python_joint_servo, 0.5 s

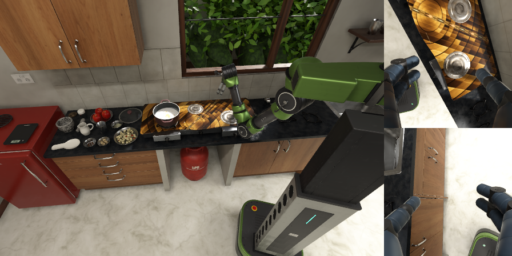R joints 68 -17 128 59 -79 85, 348 -514 1053, 48 -37 -79, -85 -41 -33, 83, tips 0 -51 145, 12 50 147, -12 50 147. L joints 50 23 125 36 -100 139, 460 560 1232, 25 22 -94, 96 -16 22, 84, tips 0 51 146, 12 -50 147, -12 -50 147. Torso joints 747. Base. Camera -678 468 1982, 68 18 -71, 25 -97 -1
right.servo_j([1.181, -0.292, 2.229, 1.035, -1.371, 1.489])
right.gripper.move(0.083)
right.move_thumb(0.000, -0.051, 0.145)
right.move_index(0.012, 0.050, 0.147)
right.move_middle(-0.012, 0.050, 0.147)
left.servo_j([0.866, 0.394, 2.186, 0.626, -1.754, 2.427])
left.gripper.move(0.084)
left.move_thumb(0.000, 0.051, 0.146)
left.move_index(0.012, -0.050, 0.147)
left.move_middle(-0.012, -0.050, 0.147)
torso.move(0.747)
base.move(0.000, 0.000, 0.000)

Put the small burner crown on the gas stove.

right.servo_j([1.178, -0.289, 2.224, 1.033, -1.368, 1.489])
right.move_index(0.012, 0.049, 0.147)
right.move_middle(-0.012, 0.049, 0.147)
left.servo_j([0.862, 0.394, 2.185, 0.623, -1.753, 2.427])
base.move(0.060, -0.044, 0.166)
